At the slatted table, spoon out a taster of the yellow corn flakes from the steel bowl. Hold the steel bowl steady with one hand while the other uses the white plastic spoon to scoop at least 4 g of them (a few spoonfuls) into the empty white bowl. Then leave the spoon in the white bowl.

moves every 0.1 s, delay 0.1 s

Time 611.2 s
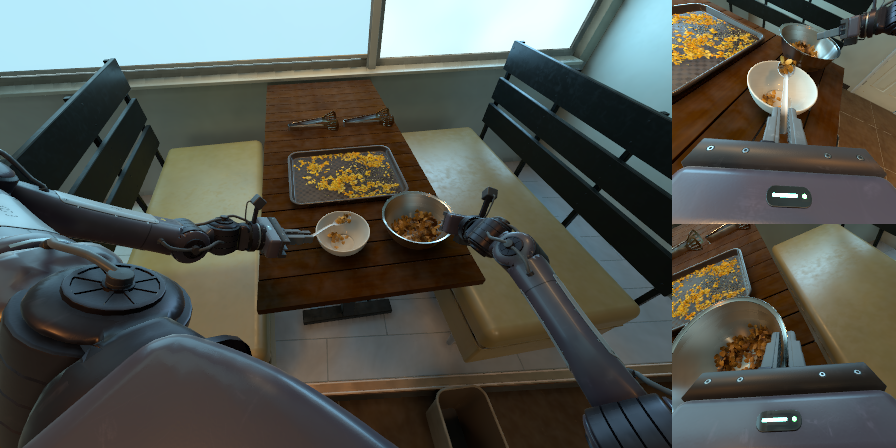C547 R583643391502558581598513488009e584591258 L486639370581546536550476417009e396547310

L512496485459475494500
L513494488460474492500
L513493492463473491500e498504499
L513494495468476491500
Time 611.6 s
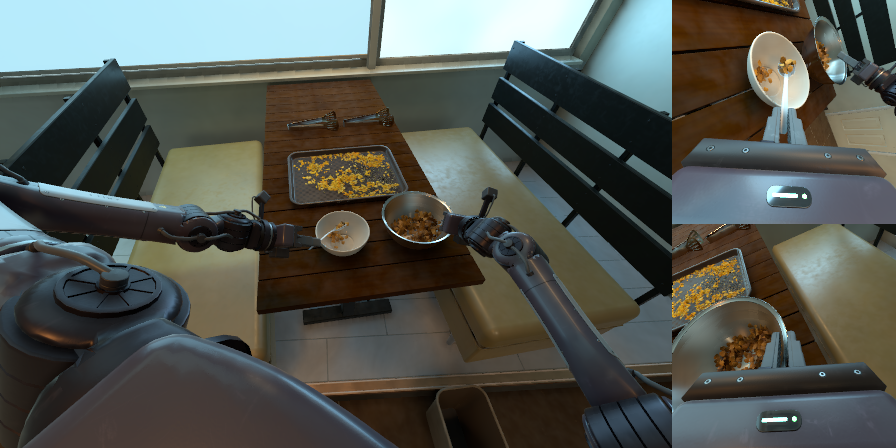C547 R583643391502558581598514488009e583591258 L491638364574560532568433469009e395545308

L511494496474480491500
L509496497480484493500
L507496497485487495500
L505497498490491497500
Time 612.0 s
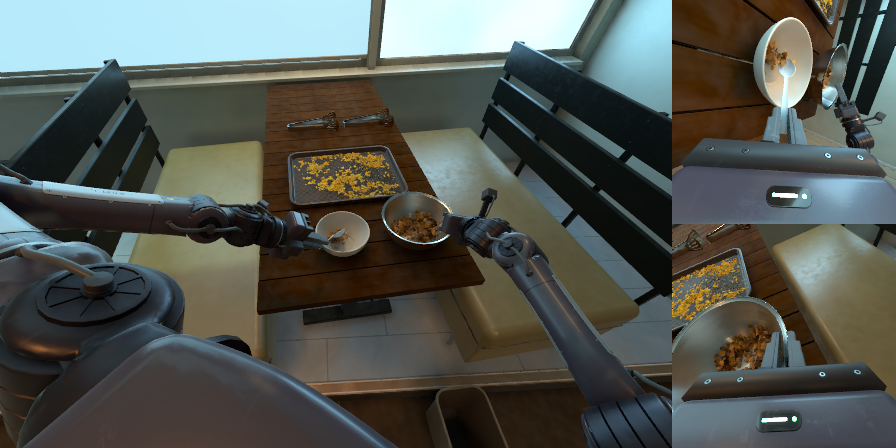C547 R583643391502558581598514488009e583591258 L496637363572563529560423520009e395547308

L503497499495495498500
L501498499498498499500
L500499498500500500500
L499499498504504502500
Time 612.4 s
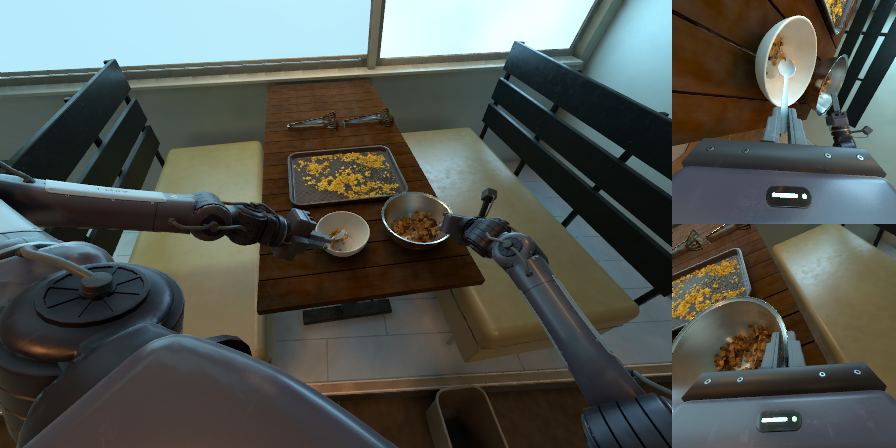C547 R583643391502558581598514488009e583591258 L497636363571564529555424534009e395548308

L497498498508508504500
L494496498515514506500
L492494499521520509500
L497486505524528514500
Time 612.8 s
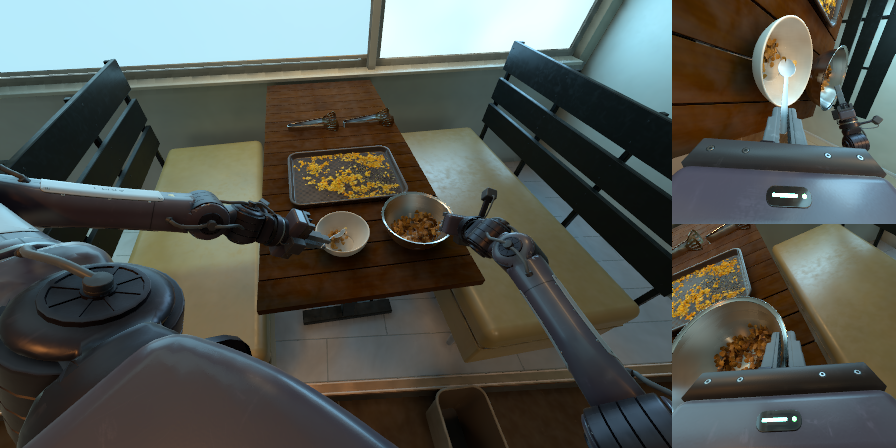C547 R583643391502558581598514488009e583591258 L496635362571564529563424516009e394547307

L507478511524535519500
L519474517523539523500
L530473522521539524500
L539478524518536523500
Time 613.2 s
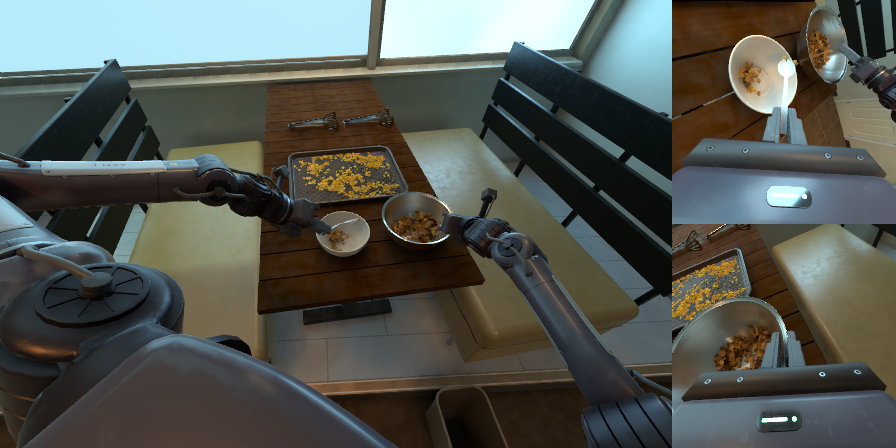C547 R583643391502558581598513488009e583591258 L499627368565574519573448456009e397548312

L544485523516533522500e560520558
L546496519514528519500
L545505516512523516500
L538515512507517516500
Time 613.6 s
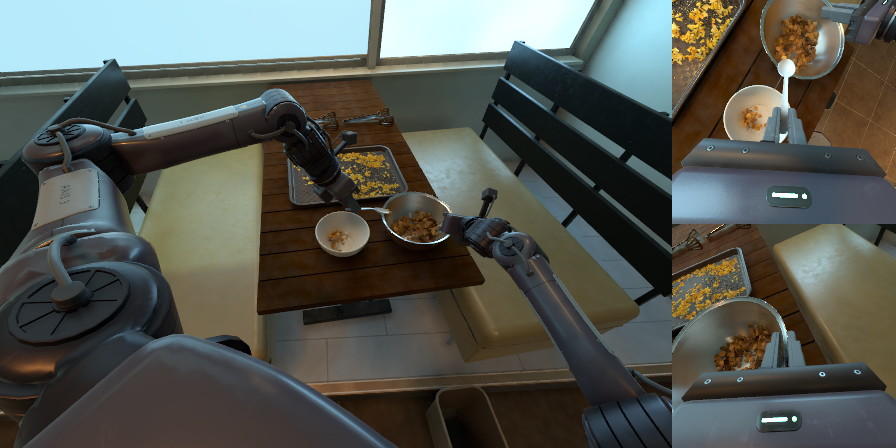C547 R582643390501559581598514488009e583591257 L517621378546588511550485415009e420556334

L531519510502512518500
L521518508497506522500e580487518
L512515506494502524500e584477509
Re497497504 L508510504495500519500e574480500
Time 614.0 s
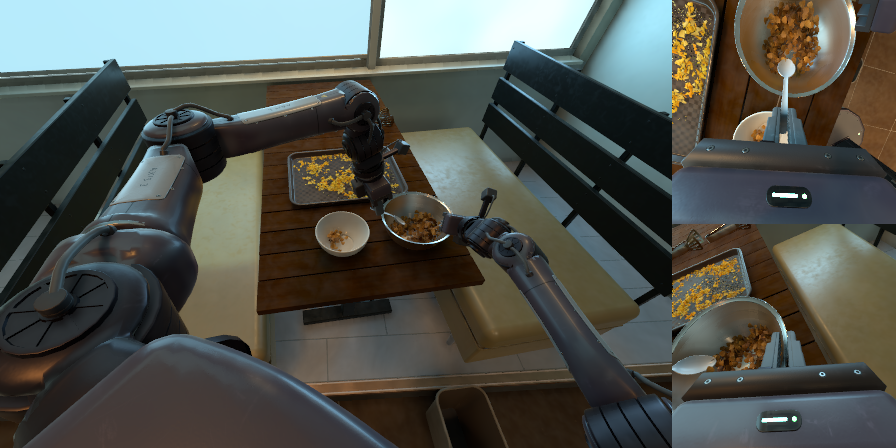C547 R582643390502559581598514488009e583591257 L530629383521598506533498406009e451555345

L508510503497500513500e560489493
L507510503499500508500e546497493
L507510503
L510512503501500496500
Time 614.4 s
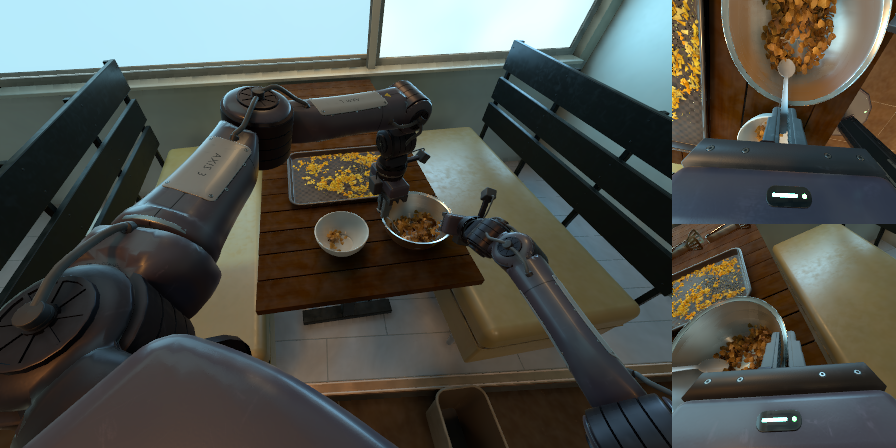C547 R582643390502559581598514488009e582591257 L534634386498600500533500406009e476549344

L512512503503500489500
L514509502505500488500
L515509501504499488500
L512510500504500486500
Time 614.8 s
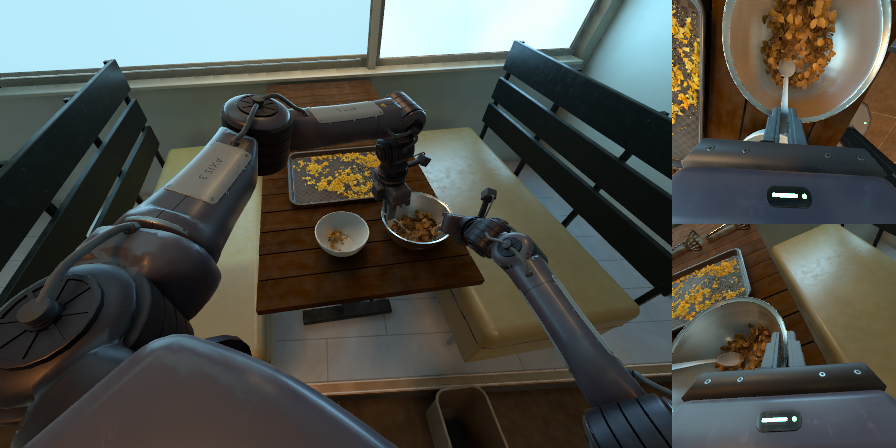C547 R582643390502558581598513488009e583591257 L539639388510599504533500406010e473552344

L509511499506500484500
L507508499506500482500
L508505500506500481500
L507503501506500481500
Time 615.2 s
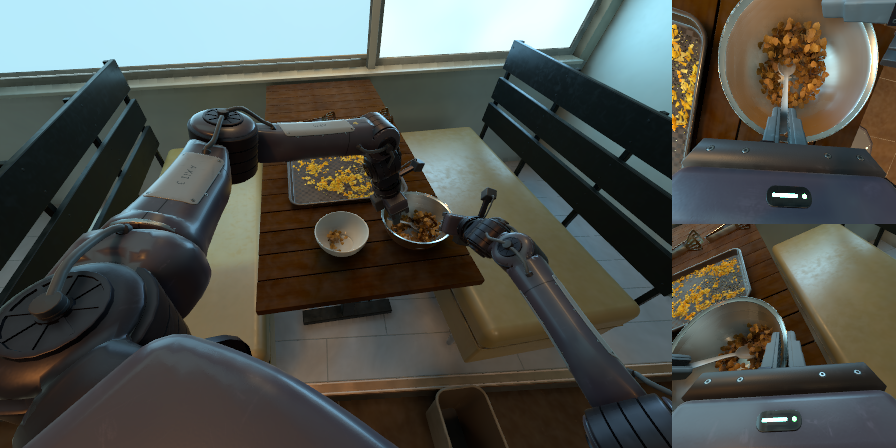C547 R582643390502558581598514488009e583591257 L544643388532594511533500406010e458558345

L504502502506500483500
L501493501505500486500
L498486499504500488500
L495484496504500486500
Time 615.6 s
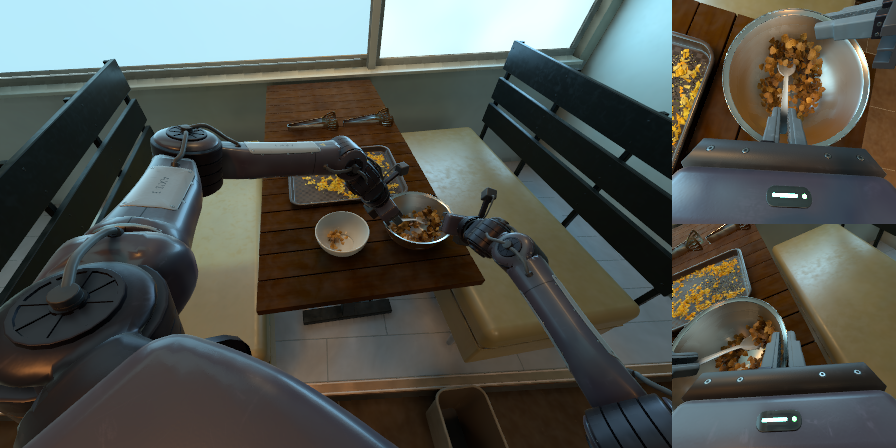C547 R582643390502558581598514488009e583591257 L546643389555582519533499406010e444563343

L492487494505500484500
L491491494506501483500
L493493495506501482500
L495494495506500482500
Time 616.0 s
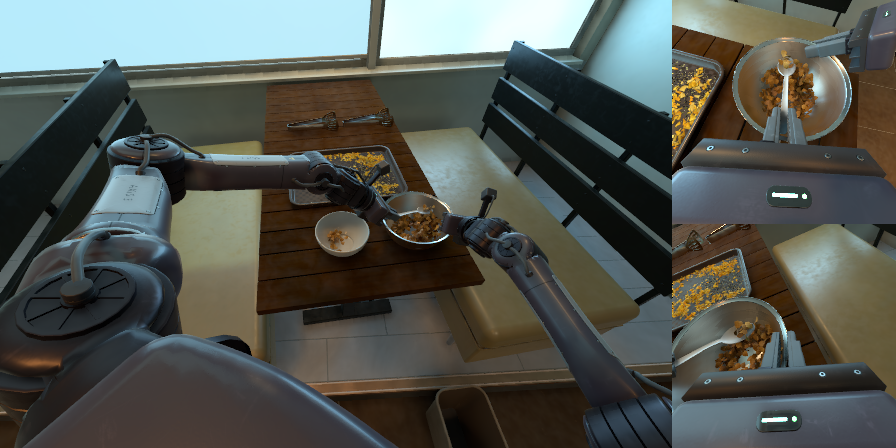C547 R582643390502558581598513488009e583591257 L543638388572565524533499406010e430564338

L496495495506500483500
L497495496504500487500
L498496497502500492500
hold
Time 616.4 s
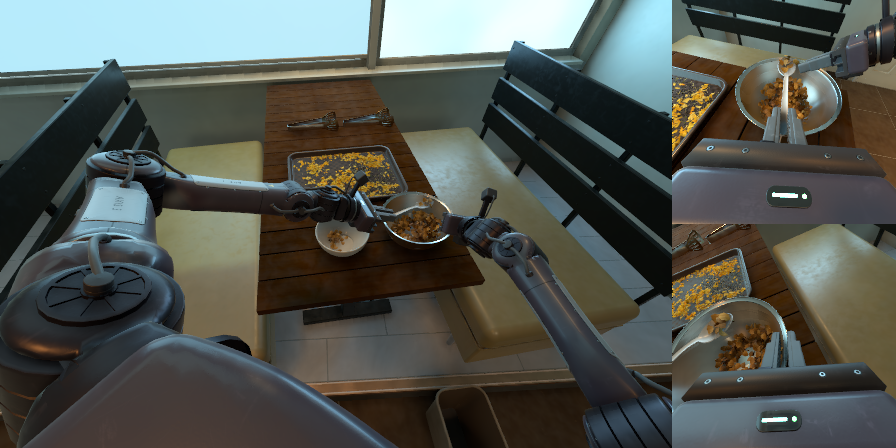C547 R582643390502558581598514488009e583591257 L541636386585544528532498405010e423568334

L499499499501500499500
hold
hold
hold
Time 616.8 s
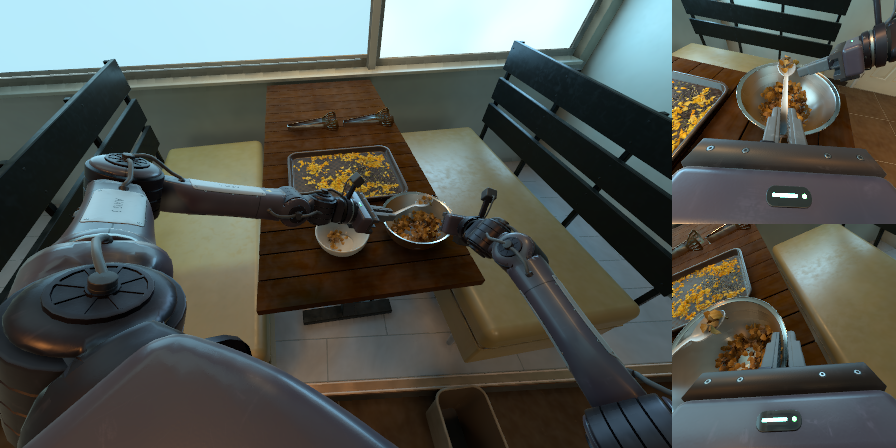C547 R582643390502558581598514488009e583591257 L540636386587541528532498405010e423568334

hold
hold
L501499498
hold
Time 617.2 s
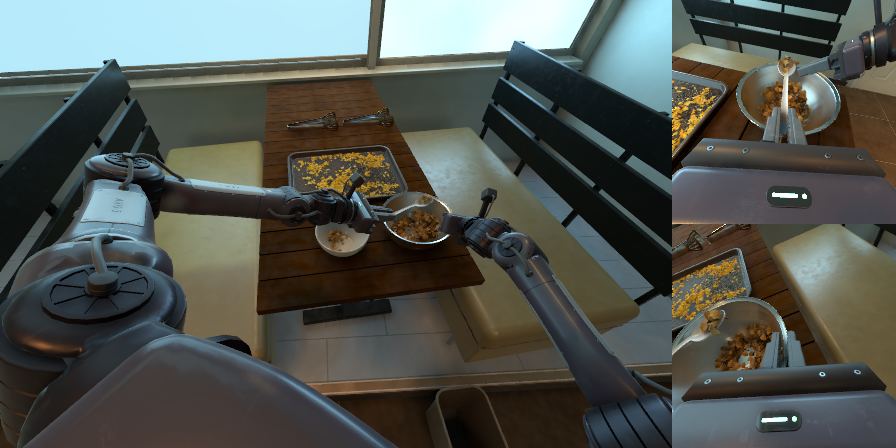C547 R582643390502558581598514488009e583591257 L540636386587541529532498405010e423568334

hold
hold
hold
hold
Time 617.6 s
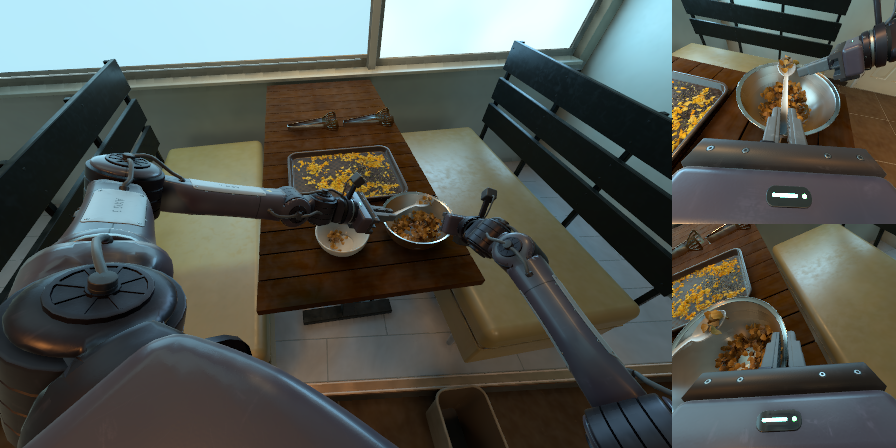C547 R582643390502558581598514488009e583591257 L541636386587541529532498405009e423568334

hold
hold
hold
hold
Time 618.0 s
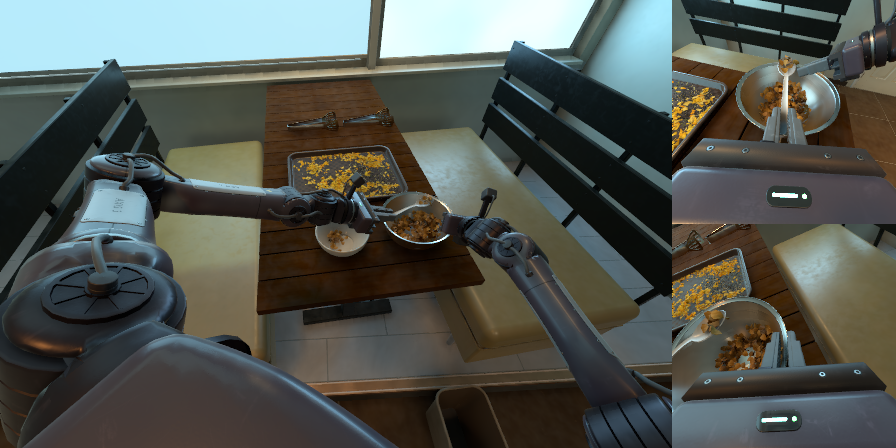C547 R582643390502558581598514488009e583591257 L541636386587541528532498405009e423568334

hold
hold
hold
hold
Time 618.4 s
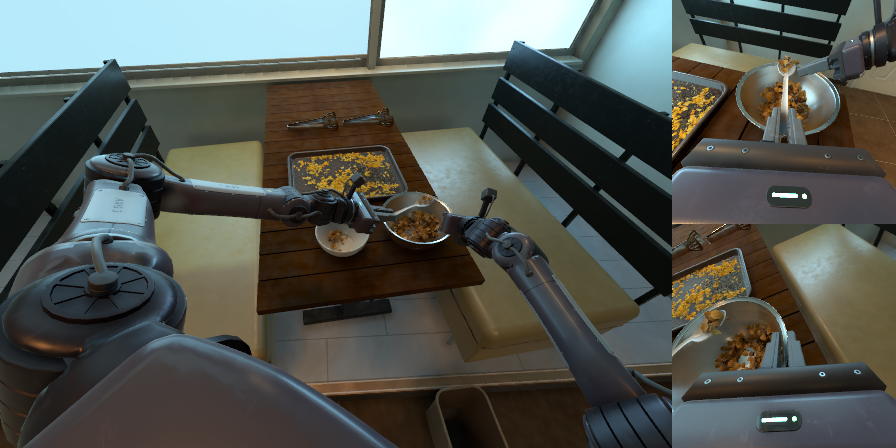C547 R582643390502558581598514488009e583591257 L541636386587541528532498405009e423568334

hold
hold
hold
hold
hold
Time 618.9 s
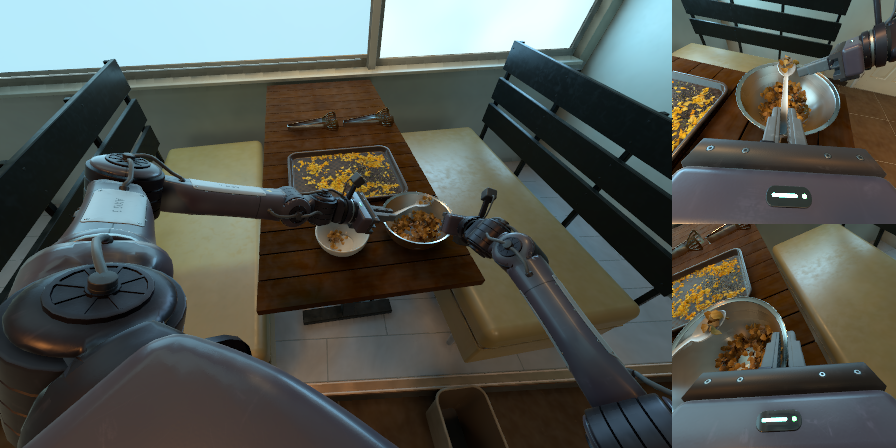C547 R582643390502558581598514488009e583591257 L541636386587541529532498405009e423568334

hold
hold
hold
hold
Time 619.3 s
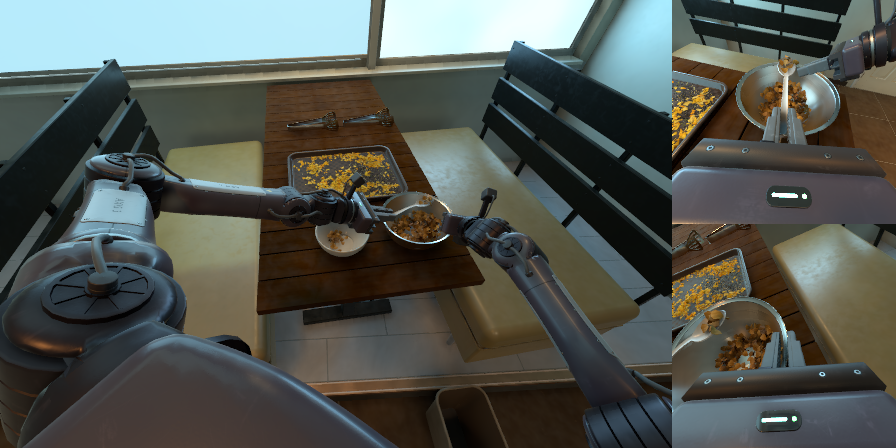C547 R582643390502558581598514488009e583591257 L541636386587541529532498405009e423568334

hold
hold
L491500497
L481500494500499500500
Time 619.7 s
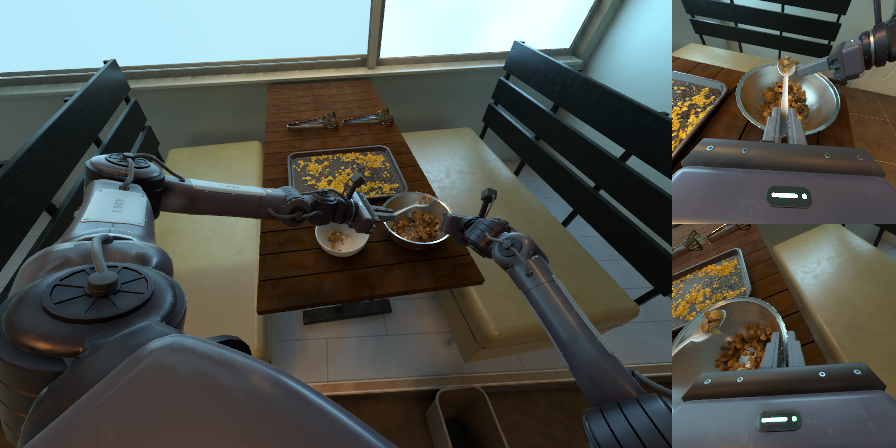C547 R582643390502558581598514488009e583591257 L541636386587541529532498405009e423568334

L471501491
L464502490500499500500
L461503489499499500500
L461502488499499500500
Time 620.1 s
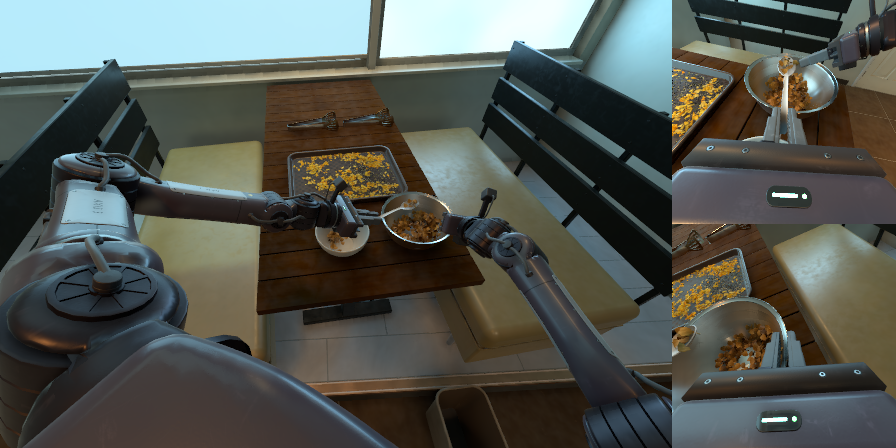C547 R582643390502558581598514488009e583591257 L528637384586541530534498406009e415565329

L460503488500499500500
L460503489500499500500
L460502489500499500500
L460502489500499500500
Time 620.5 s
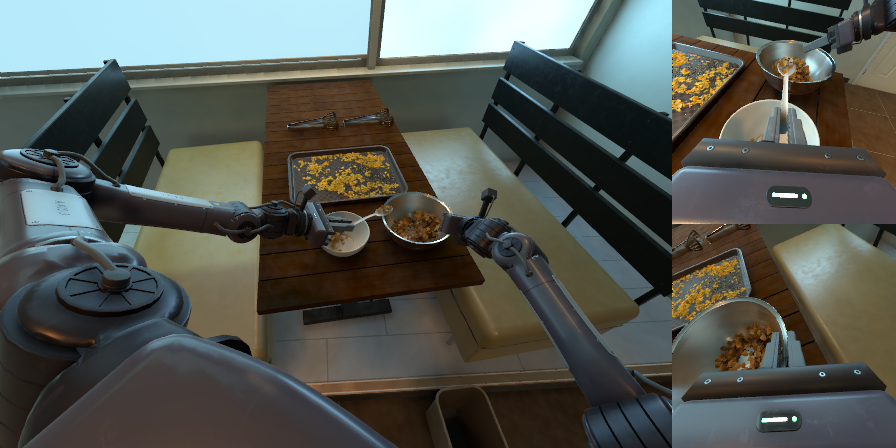C547 R582643390502558581598514488009e583591258 L511638379585542531535497407009e405558322

L460503489500498500500
L462502488498498500500
L467502487492495499500
L475502485485490498500
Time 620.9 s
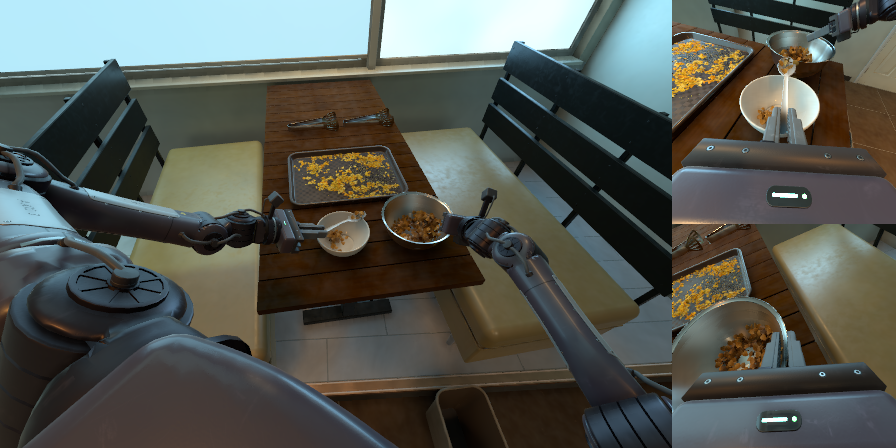C547 R583643390502558581598514488009e583591258 L493639374585542533538496408009e399551315

L490500483475484498500e492491488
L503499483467480497500e493493488
L511497484462477495500
L513497485459474493500
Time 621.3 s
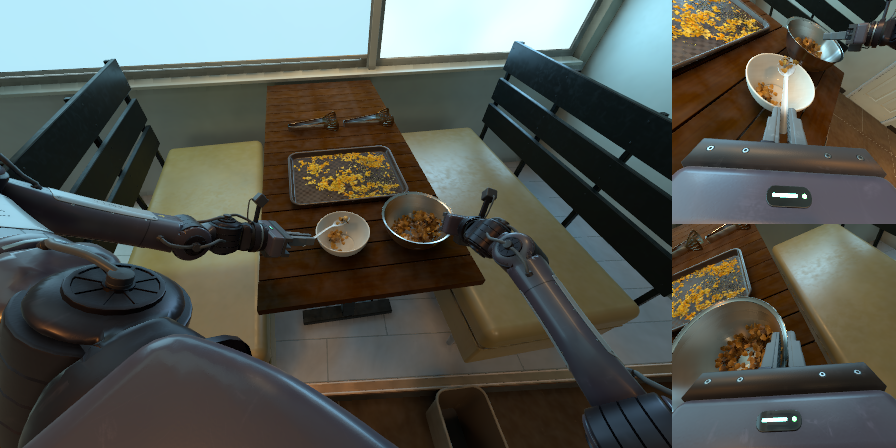C547 R583643391502558581598513488009e584591258 L487640368579551534556463426009e396546309

L514494488461473491500
L514493492464473490500
L513493494469476491500
L511494496475480492500
